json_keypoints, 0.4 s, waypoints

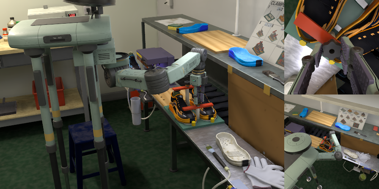R 638 -53 128, 0 0 -100, 66 75 0, 34. Base. Camera 209 -1671 859, 8 92 -38, 99 -10 -5
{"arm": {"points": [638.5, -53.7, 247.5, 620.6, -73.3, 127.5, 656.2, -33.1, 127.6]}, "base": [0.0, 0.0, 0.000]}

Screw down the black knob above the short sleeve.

{"arm": {"points": [638.0, -53.4, 247.5, 616.4, -51.6, 127.4, 660.5, -54.3, 127.6]}}
